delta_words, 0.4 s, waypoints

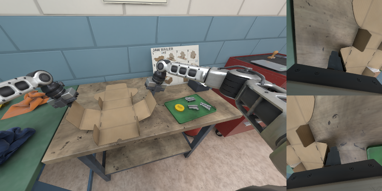R 41 387 447, -30 95 -7, 92 31 23, 0. L -348 389 351, 30 95 7, 92 -31 23, 0. Base. Head -13 39. Camera 446, 0 64 77, 100 0 0

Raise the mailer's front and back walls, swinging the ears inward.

R right 33 up 14 near 46 tipaway 9 cw 1 tipright 1 L left 16 up 18 away 41 tipaway 1 ccw 1 tipleft 6 B500500500 E500500
